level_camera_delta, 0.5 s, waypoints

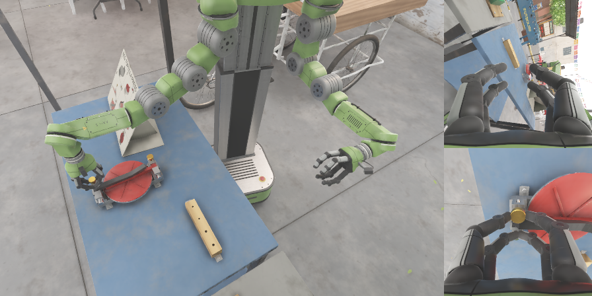R -449 869 497, 4 100 -6, 83 0 55, 18, tips 18 -17 146, 18 18 146, -18 5 142, -18 -5 142. L 378 757 487, -88 28 -39, -38 -90 21, 36, tips 18 26 147, 18 -26 147, -18 -26 147, -18 26 147. Base. Camera 1768, 3 79 61, 100 -4 0

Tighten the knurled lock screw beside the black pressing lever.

R481499499500635500485t500528485i500460476m500474484r500526484 L500500500500500500499t500500500i500500500m500499500r500501500 B500500500
